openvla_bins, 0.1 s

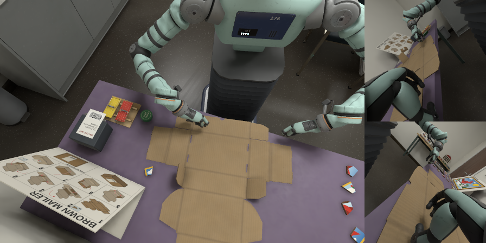R 64 10 894, 18 45 87, 89 31 -34, 22, tips 14 15 91, 14 63 91, 5 37 62. L 431 51 854, -8 43 90, 98 -10 14, 21, tips 13 -16 91, 14 -63 92, 5 -36 62. Base. Camera 850, -6 -41 -91

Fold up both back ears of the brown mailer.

129 128 128 128 128 128 69 128 128 128 128 128 128 128 128 128 129 128 128 128 128 128 67 128 128 128 128 128 128 128 128 128 127 117 126
